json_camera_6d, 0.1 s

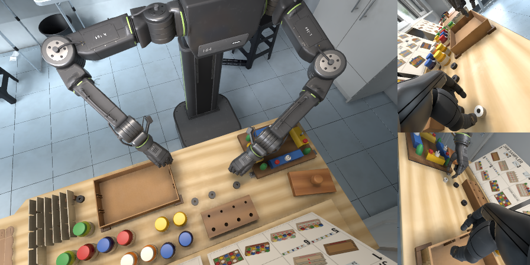R -132 103 810, 1 44 90, 85 47 -24, 19, tips 13 17 104, 13 62 106, 5 36 62, -8 34 56, -18 33 50. L 153 142 851, 1 44 90, 83 -50 24, 19, tips 13 -17 104, 13 -62 105, 5 -36 62, -8 -34 56, -18 -33 50. Base. Camera 845, -1 -44 -90
{"right": {"position": [-0.132, 0.103, 0.810], "rotation": [0.530, -0.764, 0.369, 0.848, 0.471, -0.243], "gripper": 0.019, "thumb": [0.013, 0.017, 0.104], "index": [0.013, 0.062, 0.106], "middle": [0.005, 0.036, 0.062], "ring": [-0.008, 0.034, 0.056], "little": [-0.018, 0.033, 0.050]}, "left": {"position": [0.153, 0.142, 0.851], "rotation": [-0.554, -0.743, 0.376, 0.832, -0.501, 0.238], "gripper": 0.019, "thumb": [0.013, -0.017, 0.104], "index": [0.013, -0.062, 0.105], "middle": [0.005, -0.036, 0.062], "ring": [-0.008, -0.034, 0.056], "little": [-0.018, -0.033, 0.050]}, "base": [0.000, 0.000, 0.000]}

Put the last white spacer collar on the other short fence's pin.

{"right": {"position": [-0.132, 0.102, 0.810], "rotation": [0.529, -0.764, 0.369, 0.848, 0.470, -0.243], "gripper": 0.019, "thumb": [0.013, 0.017, 0.104], "index": [0.013, 0.062, 0.106], "middle": [0.005, 0.036, 0.062], "ring": [-0.009, 0.034, 0.055], "little": [-0.018, 0.033, 0.049]}, "left": {"position": [0.155, 0.141, 0.851], "rotation": [-0.555, -0.742, 0.376, 0.832, -0.501, 0.238], "gripper": 0.019, "thumb": [0.013, -0.017, 0.104], "index": [0.013, -0.062, 0.105], "middle": [0.005, -0.036, 0.062], "ring": [-0.009, -0.034, 0.056], "little": [-0.017, -0.033, 0.050]}, "base": [0.000, 0.000, 0.000]}
